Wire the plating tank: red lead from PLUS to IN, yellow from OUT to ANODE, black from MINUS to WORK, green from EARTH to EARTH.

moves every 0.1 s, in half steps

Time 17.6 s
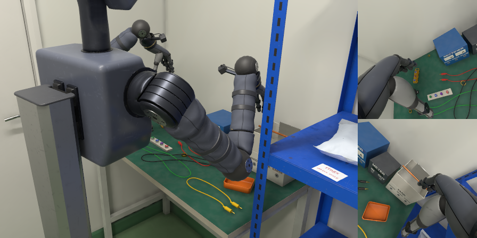C523 R567616529500600500564500576096t515488623i521606624m504606625r487607622l472604602e542628460 L482598602500600500435500424096t515512623i521394624m504394625r487393622l472396602e400595582

hold
B496500504
B486500516
B472499532
R489494494 L488494493 B459498546
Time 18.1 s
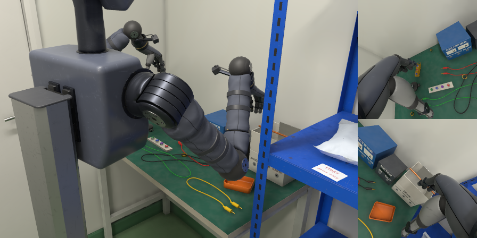C523 R558617532499600499559501581096t515488623i521606624m504606625r487607622l472604602e537628460 L469598599499600499440499420096t515512623i521394624m504394625r487393622l472396602e390595575

R484490492 B449497555
R484490490 B443497561
L493496489 B440497564
B442497563
B447497559
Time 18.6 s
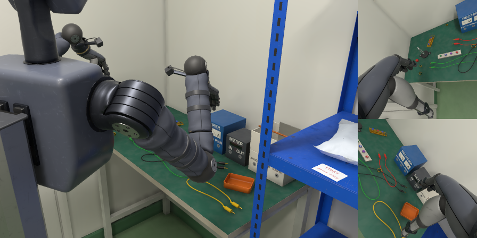C523 R517615530500600500539500592096t515488623i521606624m504606625r487607622l472604602e516628457 L414597574500600500461500408096t515512623i521394624m504394625r487393622l472396602e345595535

B455498549
B465498537
R504502501 L503500503 B478499523
B493499509
R511506506 L512504509 B506500507
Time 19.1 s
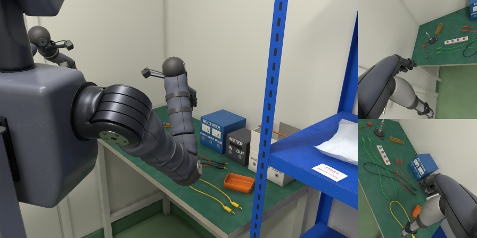C523 R501615526501600500529499596096t515488623i521606624m504606625r487607622l472604602e506628454 L393597559501600501471501404096t515512623i521394624m504394625r487393622l472396602e326595509

B516500519
R502506511 L502506511 B524500535
B533501549
B540502560
R492498504 B546503567
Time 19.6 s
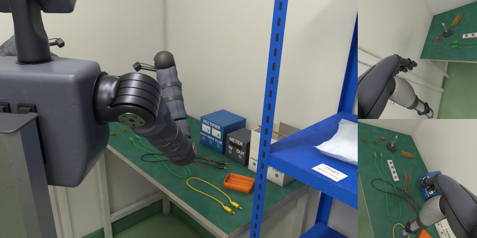C523 R485616556500600500513500599096t515488623i521606624m504606625r487607622l472604602e502628480 L373597572500600500487500401096t515512623i521394624m504394625r487393622l472396602e317595511

R498502506 L499502504 B550503571
B552503573
B552504574
B551504573
B548503567
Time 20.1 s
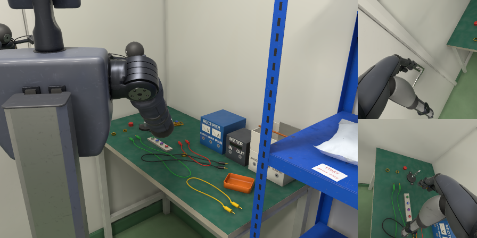C523 R446616599500600500485500599096t515488623i521606624m504606625r487607622l472604602e483628530 L335598583500600500514500401096t515512623i521394624m504394625r487393622l472396602e297595508

B543503559
B537502551
B529502539
R506498496 B519501526
L504496495 B509501513
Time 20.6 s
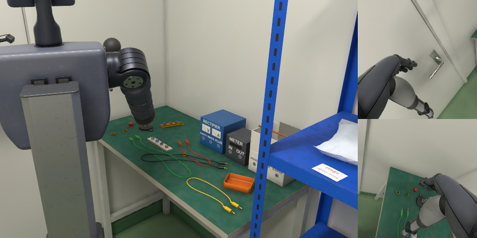C523 R419617618501600500470501595096t515488623i521606624m504606625r487607622l472604602e465628558 L311598585500600500530500404096t515512623i521394624m504394625r487393622l472396602e285595504

R507496492 L506496496 B504501499
B507501486
B515500472
R504504508 L503502510 B522500458
B528499446
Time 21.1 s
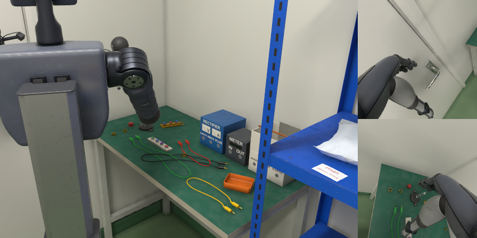C523 R431616623500600500479500598096t515488623i521606624m504606625r487607622l472604602e469628561 L321597600500600500521500402096t515512623i521394624m504394625r487393622l472396602e286595519

B533499436
L506500502 B537498430
R505498498 B539498425
B540497423
B539497424
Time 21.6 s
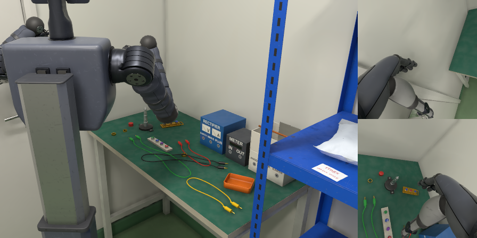C523 R468616633500600500506500600096t515488623i521606624m504606625r487607622l472604602e487628563 L356598641500600500494500400096t515512623i521394624m504394625r487393622l472396602e300595571

B537497429
B534498436
B530498445
B524499455
B517499468
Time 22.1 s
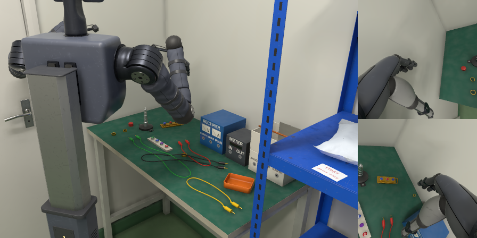C523 R499616635500600500526500596096t515488623i521606624m504606625r487607622l472604602e503628561 L391598666500600500473500404096t515512623i521394624m504394625r487393622l472396602e323595611

R495498496 L495498496 B509499482
L493498495
R492496497 L492496493
hold
L498500499
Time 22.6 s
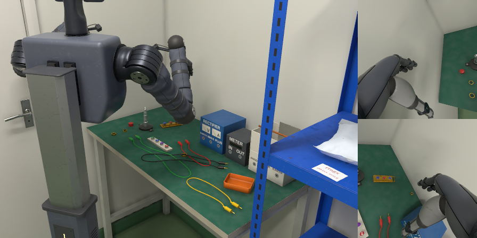C523 R500616634500600500528500596096t515488623i521606624m504606625r487607622l472604602e505628561 L393597667500600500471500404096t515512623i521394624m504394625r487393622l472396602e326595616

hold
R504502501
hold
hold
hold
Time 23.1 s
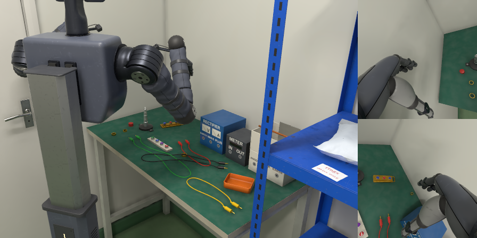C523 R501616634500600500528500596096t515488623i521606624m504606625r487607622l472604602e505628561 L393598667500600500471500404096t515512623i521394624m504394625r487393622l472396602e326595616

Ri499500500m500496500
Ri497500500m500476497r500484501l500495502
Ri496500500m501450480r500456492l502471507
Ri495500500m502446456r502439465l506443491
Rm502467457r503454448l507443463
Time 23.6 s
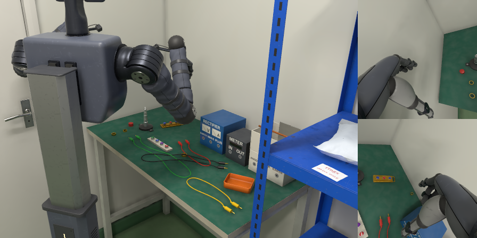C523 R501616634500600500528500596074t515488623i516605624m505548593r489548599l476556602e505628561 L393598667500600500471500404096t515512623i521394624m504394625r487393622l472396602e326595616

Rm501489475l504469455
Rl500493469
Rm500499495l500500490
Rt500501500i500498501r500501496l501500495
R501504496500496500500t500509502i500485502r500501496l501501497
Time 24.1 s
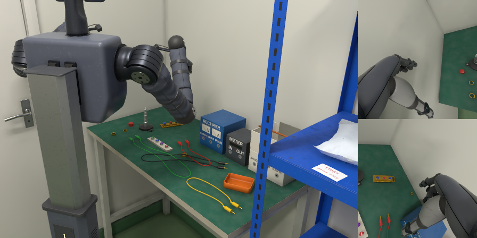C523 R501616634500600500528500596070t515489623i515604624m506544575r490540568l479538561e505628561 L393598667500600500471500404096t515512623i521394624m504394625r487393622l472396602e326595616

R503508491500488500500t500513501i500483499
R511518481501476503500t500514499i500487496
R517530470501464504500t500511495i500490486
R522538463501454504500t500511488i501489484
R523540459500450506500t500511484i501490488
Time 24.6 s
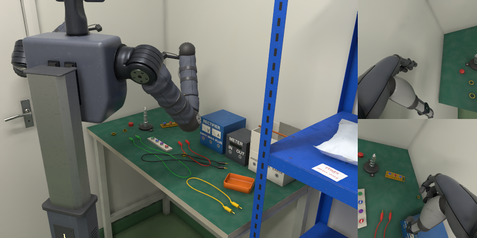C523 R505623627498600500497500600035t516511616i516578610m506544574r490540566l479539559e510632551 L393598667500600500471500404096t515512623i521394624m504394625r487393622l472396602e326595616

R523542459500448506500t501510487i502490495
R521542461500448506500t501512493i501490499
R521542461498448506500t501510498i501495500e533498450
R521542461499448504500t501510499i500495500e543488452
R523540459499448504500t500501500i500498499e538486460
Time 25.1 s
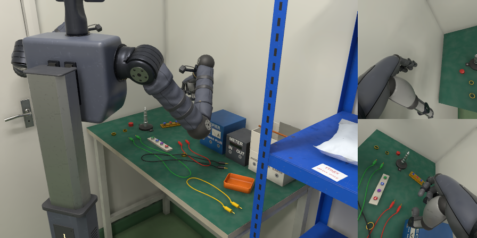C523 R510635616494600496449500586014t517527606i517567608m506543574r490540566l479539559e519633536 L393598667500600500471500404096t515512623i521394624m504394625r487393622l472396602e326595616

R521540459496448505500t500505498i502490496m500500498r500500498l500500498e532486469
R521540461496448505500t500500501i500498500m500500501r499500500l500499500e539476469
R521542461496448505500t501502501m500500501r500500501l500500501e542472473
R521540461495450502500t500503499i500497500m500501500r500501500l500500501e542466477
R521540459495448502500t501512495i502489495m500500497r500500497l500501498e545460482
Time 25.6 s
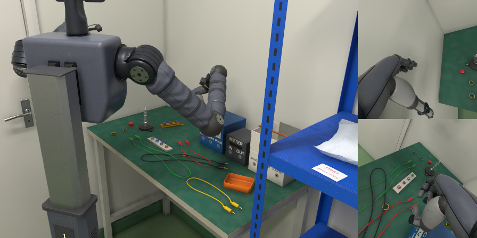C523 R516646604494599489414500551007t517530606i518561606m506544573r490541566l479539559e529626528 L393597667500600500471500404096t515512623i521394624m504394625r487393622l472396602e326595616

R523540459495448502500t500501500i500501501m500500501r500499500l501500500e543456488
R521540459495448502500t500497502m500500502r500500501l500500501e536458494
R521538461496448501500m500500502e532460499
R521540461496448501500e526464503
R521540461496448501500e523466508
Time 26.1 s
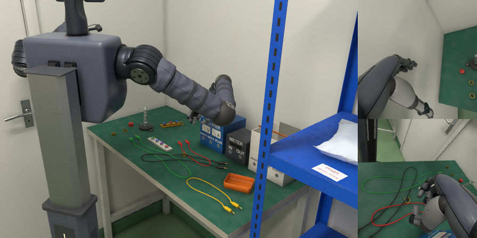C523 R522658593500598483400500503009t517530607i518564608m506543575r490540566l478539560e539615527 L393598667500600500471500404096t515512623i521394624m504394625r487393622l472396602e326595616

R519540460496448501500e520468509
R519540458496448501500e516472510
R519538458494448498500e513474511
R521540461494450498500e510476512
R519542460494448498500e507482509
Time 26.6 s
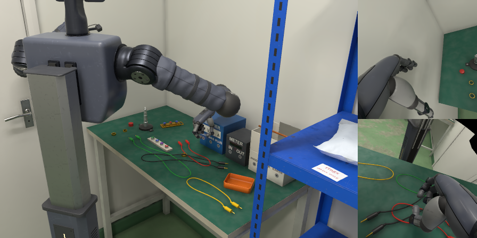C523 R528669581510598480410500456009t517530607i518564608m506543575r490541566l478539560e543607530 L393597667500600500471500404096t515512623i521394624m504394625r487393622l472396602e326595616

R519542460497448497500e502494505
R519542460497448497500
R516544461495448496500
R515544463495448496500
R515544463497450497500
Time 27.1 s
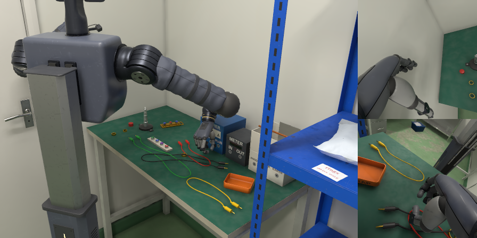C523 R534681571522596484443500418009t517530607i518564608m506543575r490541566l478539560e543608530 L393598667500600500471500404096t515512623i521394624m504394625r487393622l472396602e326595616

R515542463497452497500
R513534471499462496500
R509522482501474498500
R503512491498486499500
hold
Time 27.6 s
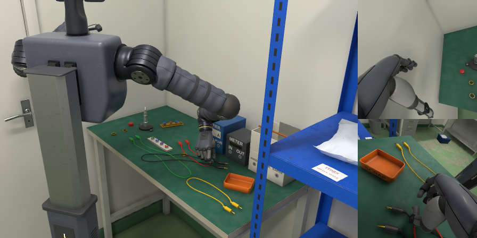C523 R537688565527596490467499406009t517530607i518564608m506543575r490541566l478539560e543609528 L393597667500600500471500404096t515512623i521394624m504394625r487393622l472396602e326595616

R500500500
hold
hold
R504502499502498501500
R510506502503496499500
R521514506501490498500
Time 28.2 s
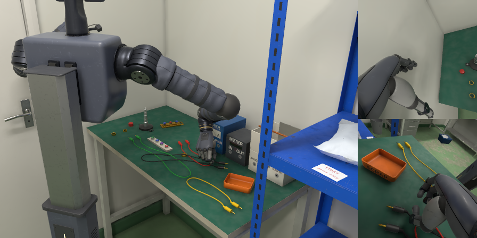C523 R538689566528596491468500405009t517530607i518564608m506543575r490541566l478539560e543609528 L393597667500600500471500404096t515512623i521394624m504394625r487393622l472396602e326595616

R535522510500484500500
R537528509500484500500
R530534506500488500500
R516532502
R503526497501500498500
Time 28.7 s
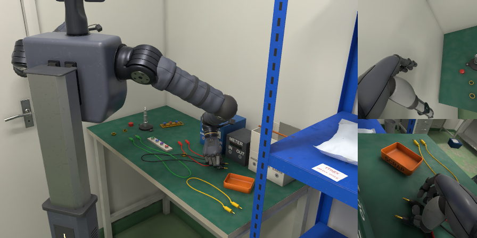C523 R546697568528596494479500402009t517530607i518564608m506543575r490541566l478539560e541611531 L394598667500600500471500404096t515512623i521394624m504394625r487393622l472396602e326595616

R497518490501508498500
R495514485500514500500
R497518484499514502500
R498522487497512501500
R501522492497510501500t498498500
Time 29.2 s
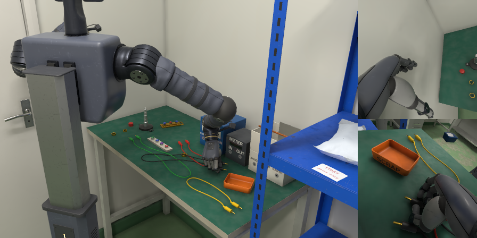C523 R545700564529596492469502405008t518530606i518563607m506543575r490541566l478539560e540612529 L393597667500600500471500404096t515512623i521394624m504394625r487393622l472396602e326595616

R499516496
Rt499499501i499501501
Ri499502502
Rt500499502
Ri499503503
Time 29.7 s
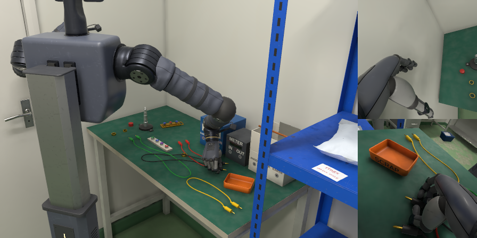C523 R545700564528596491467501406009t518530605i518563606m506543575r490541566l478539560e540612529 L393598667500600500471500404096t515512623i521394624m504394625r487393622l472396602e326595616

Rt499499503
R498510499i498503503
R496504501
R496502501t500504501i500497501
R496502501t499505500i500496500
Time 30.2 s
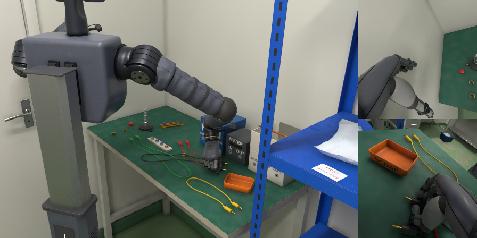C523 R544699564528596491467501406007t518531607i518563608m506543574r490541566l478539560e540612529 L394598667500600500471500404096t515512623i521394624m504394625r487393622l472396602e326595616

Ri501495500
Ri501495500
Ri501495500
Rt500500498i500497498m500500499l501500499
Rt501506495i501493495m500500497r500500497l501500498
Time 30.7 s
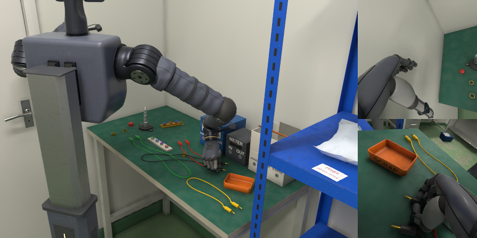C523 R544699564528596491467501406002t518534606i519558607m506543574r490541566l479539559e540612529 L393597667500600500471500404096t515512623i521394624m504394625r487393622l472396602e326595616

Rt502513493i502489493l501500497
R500498500t502511495i502491495m500500497r500500497
R500494500t501507498i501494498m500500497r500500497l501500497
R500488500t500505499i500495499m500500497r500500497
R500482500t500505498m500500497r500500497l500500498
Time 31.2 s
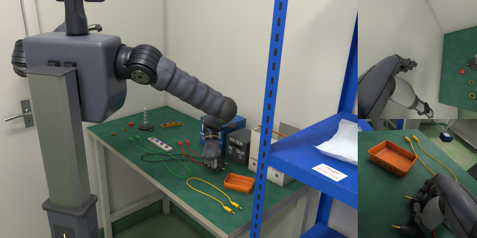C523 R544698564528596491467501406001t518535606i518558607m506543569r490540561l479539555e541612529 L393597667500600500471500404096t515512623i521394624m504394625r487393622l472396602e326595616

R500466500i501494497m500500497r500500497l500500498
R500444500m500500497l500500498
R500440500m500500497r500501497l500501498
R500454500
R498474499m500501498l500501499
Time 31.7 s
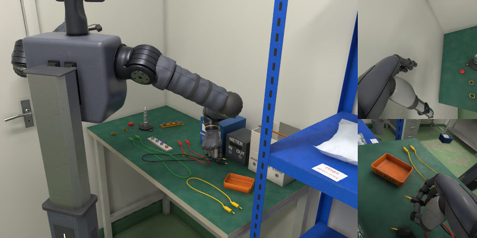C523 R544685565528596491467501406001t518535606i518558607m506544564r490541557l479540552e545606525 L393597667500600500471500404096t515512623i521394624m504394625r487393622l472396602e326595616

R500490500r499501499l500501499
hold
Rm500501499r500501499l500501499
hold
R496500499500506500500
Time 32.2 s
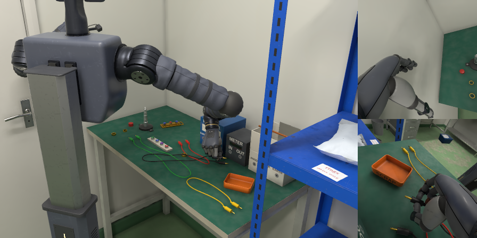C523 R544685565528596491466501406001t518535606i518558607m506545563r490542556l478542551e545606525 L393598667500600500471500404096t515512623i521394624m504394625r487393622l472396602e326595616

R490498498500512500500
R481496500500524500500
R470492500499538502500
R464490500499546502500
R460490498500550500500
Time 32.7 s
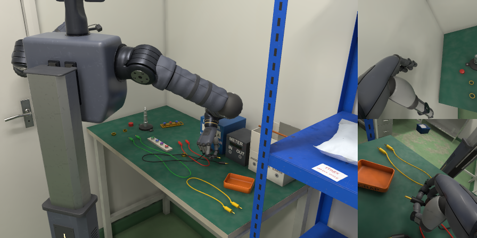C523 R536683564523596482439500421002t518535606i518558607m506545563r490542556l478542551e544607525 L393598667500600500471500404096t515512623i521394624m504394625r487393622l472396602e326595616

R459490496500554500500
R461490497500554500500e507492481
R461490497499552502500t501506497r499501500
R462490499499552502500t501508496i501492496
R460494498500552500500t502509495i502491495
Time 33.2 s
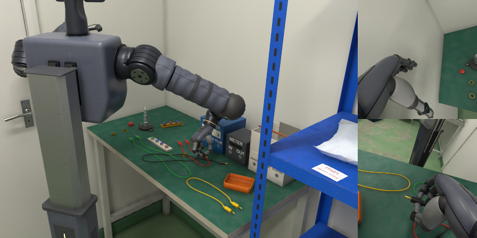C523 R525680563511595473408500461001t518535606i518557607m506545563r490543556l478542551e546605519 L393598667500600500471500404096t515512623i521394624m504394625r487393622l472396602e326595616

R460502498502552501500t501505497i501495497
R460510498502554501500t501506497i501494497
R458518498500554500500t501508496i501493496
R458524500500552500500t501510496i502491496
R458526500502552501500t501511495i502490495
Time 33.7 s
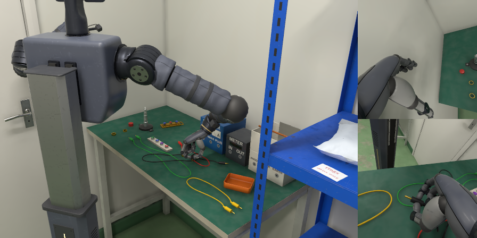C523 R513685563497595470401500511001t518535605i519557607m506545563r490543556l478542551e546604510 L393597667500600500471500404096t515512623i521394624m504394625r487393622l472396602e326595616

R460526498502552501500t501512494i502489494
R458526498502552501500t502514493i502487492
R465532498502546501500
R473540499502536501500t502515492i503486492
R481542500500522500500t502512494i502488493
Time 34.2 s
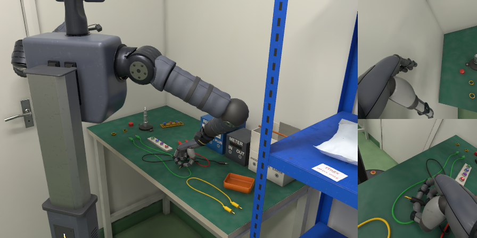C523 R503694562485596475414500550000t518536606i519557607m506545563r490543556l478542551e545604501 L393597667500600500471500404096t515512623i521394624m504394625r487393622l472396602e326595616

R492536499500508500500t501508497i501492496r500501499
R498526499t501506497i501494497
R500518500
R500510500i501493497
hold
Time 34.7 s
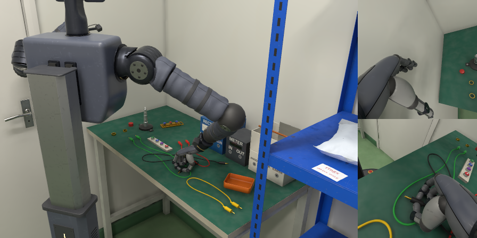C523 R502699563484596475415500552001t518535606i518557608m506545563r490543555l478542551e543608502 L393597667500600500471500404096t515512623i521394624m504394625r487393622l472396602e326595616

hold
Rt501508497i502492496
Rt501509496i502491495
Rt501505498i501496498
Rt499500500i499500500
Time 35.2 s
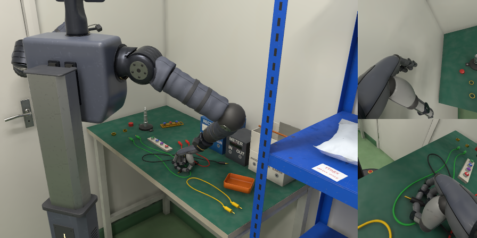C523 R502699563484596475415500552001t519535606i519557608m506545563r490543555l478542551e543608502 L393598667500600500471500404096t515512623i521394624m504394625r487393622l472396602e326595616

Rt499498500i499502500
Rt500496501i499503500
Rt500496501i499504500
Rt500494501i499507500m500499503r500498502l500499502
Rt499498500i499505500m500498507r500499504l500499503
